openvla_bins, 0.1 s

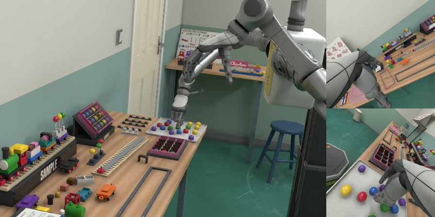R 84 81 2397, -8 95 29, -32 25 -91, 18, tips 15 27 134, 16 75 135, 7 47 80, -11 44 71. L 134 -89 1387, -8 96 28, 99 12 -11, 104, tips 9 10 133, 25 -112 135, 6 -113 135, -11 -113 131. Base. Camera 802, 8 -96 -28

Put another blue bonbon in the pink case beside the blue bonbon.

127 133 129 127 128 129 45 128 128 128 128 128 128 128 128 128 128 128 128 128 128 128 128 128 128 255 128 128 128 128 128 128 128 128 128 128 128 128 128 128 128
